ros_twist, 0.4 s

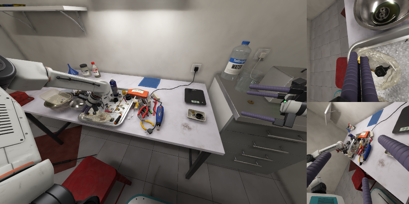R 545 -287 1053, 44 87 -24, 87 -48 -13, 116. L 506 592 801, -30 61 -73, 94 5 -34, 9. Camera 137 19 1314, 74 17 -65, 23 -97 0

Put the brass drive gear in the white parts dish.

right_twist: {linear: {x: 0.000, y: 0.000, z: 0.000}, angular: {x: 0.00, y: 0.00, z: 0.00}}
right_gripper: {position: 0.116}
left_twist: {linear: {x: 0.008, y: -0.019, z: 0.024}, angular: {x: 0.00, y: 0.00, z: 0.00}}
left_gripper: {position: 0.005}
